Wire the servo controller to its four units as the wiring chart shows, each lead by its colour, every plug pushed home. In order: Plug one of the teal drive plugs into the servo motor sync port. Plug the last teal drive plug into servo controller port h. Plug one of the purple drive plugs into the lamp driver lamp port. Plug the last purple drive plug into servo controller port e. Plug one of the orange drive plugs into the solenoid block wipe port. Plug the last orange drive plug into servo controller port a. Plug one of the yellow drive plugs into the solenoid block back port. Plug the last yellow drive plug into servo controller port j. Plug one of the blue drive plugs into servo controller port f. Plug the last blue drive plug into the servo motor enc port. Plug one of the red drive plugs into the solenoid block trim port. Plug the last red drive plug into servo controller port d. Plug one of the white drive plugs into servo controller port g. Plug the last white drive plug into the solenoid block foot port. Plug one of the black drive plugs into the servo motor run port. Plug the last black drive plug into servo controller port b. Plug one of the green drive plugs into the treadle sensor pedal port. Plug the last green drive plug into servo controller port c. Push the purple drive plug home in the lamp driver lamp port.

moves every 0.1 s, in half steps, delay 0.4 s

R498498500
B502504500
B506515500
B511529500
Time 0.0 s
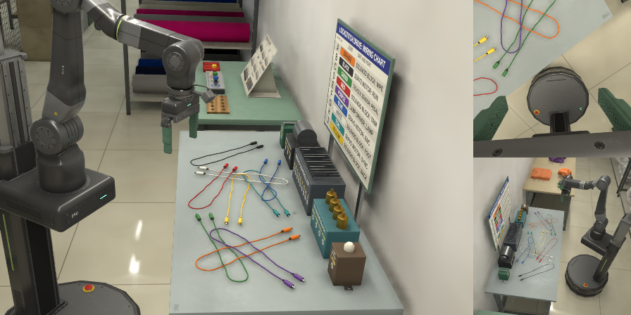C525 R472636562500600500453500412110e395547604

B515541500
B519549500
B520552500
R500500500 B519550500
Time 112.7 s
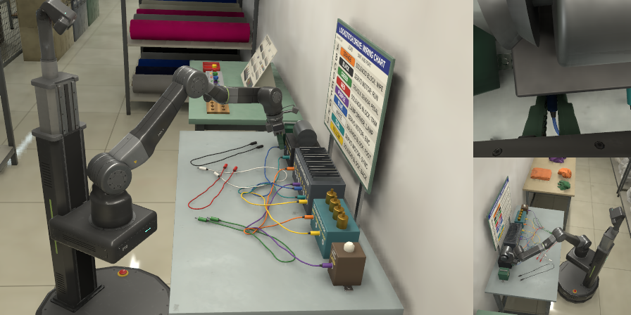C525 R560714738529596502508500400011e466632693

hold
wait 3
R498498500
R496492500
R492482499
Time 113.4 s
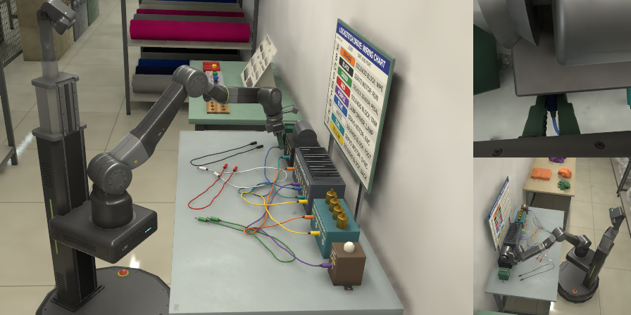C525 R560714738529596502508500400011e466632693

R484470497500498500500
R472460493500494500500
R457458484500484500500
R441466470500470500500
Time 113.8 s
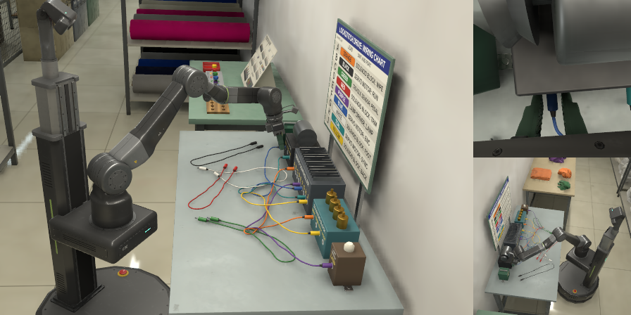C525 R560714738529596502508500400021e466632693

R428478459500456500500
R418488452500446500500
R414496450500440500500
R414502450500436500500
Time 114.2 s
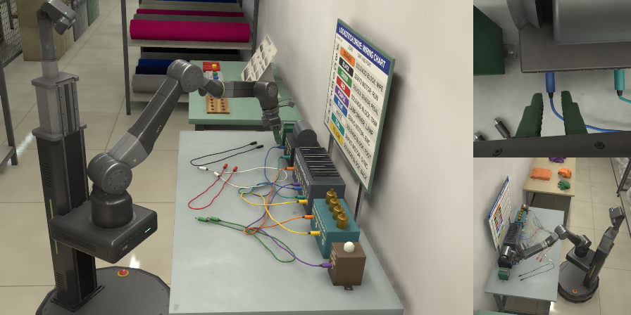C525 R554707737529596504514500401021e460625689

R416506450500434500500
R417510448500434502500
R417512448500436502500
R417516448500440500500
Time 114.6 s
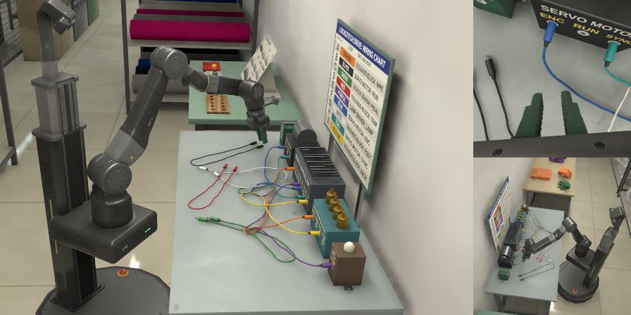C525 R537704727526596515551500414021e448611677

R420518450500448500500
R432520457500460502500
R449518467500474502500
R466514477500488500500
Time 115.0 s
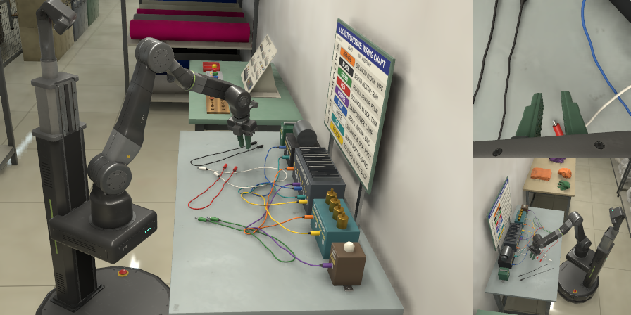C525 R518706716515595525586500449021e438602666

R479508486498496500500
hold
hold
hold
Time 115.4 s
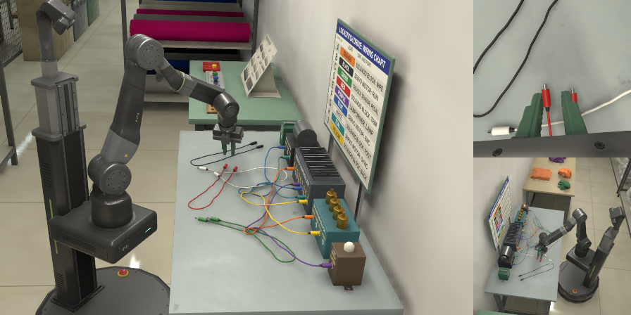C525 R504710707507595529597500478021e431599660

R500510500
R500526504
R500538504498500502500
R500542502
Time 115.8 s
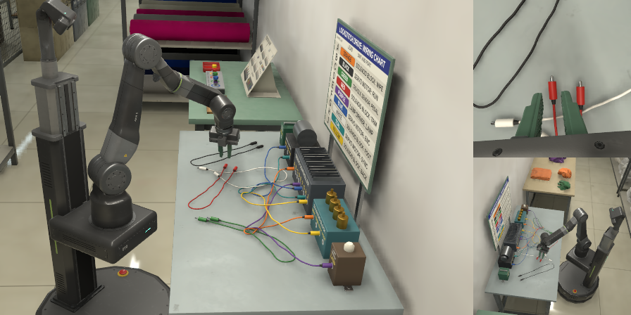C525 R501712706506596529598500479021e430598659

R500536500498502500500
R498528500
R498518500
R500510498500500500478
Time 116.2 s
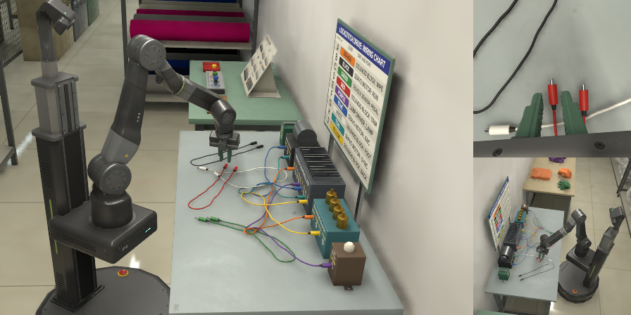C525 R501718707505596528598500479021e433600662

R500504498
hold
hold
hold
